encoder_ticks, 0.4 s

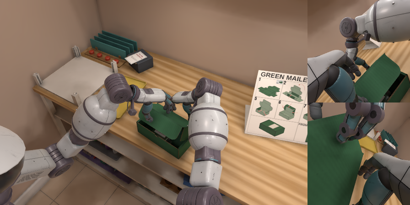R joints 82 11 -39 64 68 -82 -52, 857 31 856, 0 -1 -100, 11 99 -1, 90, tips 21 3 153, 30 113 154, 6 113 154. L joints 58 15 -20 118 25 -94 10, 723 61 970, 14 -6 -99, -90 40 -15, 62, tips 21 -17 153, 30 -99 154, 6 -99 154. Torso joints 438. Base. Camera 171 -375 1770, 53 44 -72, 61 -79 -4
2985,2171,1599,2773,2818,1111,1455,90,21,3,153,30,113,154,6,113,154,2711,2217,1817,3396,2331,979,2164,62,21,-17,153,30,-99,154,6,-99,154,438,0,0,2048

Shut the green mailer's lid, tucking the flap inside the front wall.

2985,2171,1599,2774,2818,1111,1456,90,21,3,153,30,113,154,6,114,154,2700,2217,1806,3350,2323,1010,2152,51,21,-17,153,30,-98,154,6,-100,154,438,0,0,2048
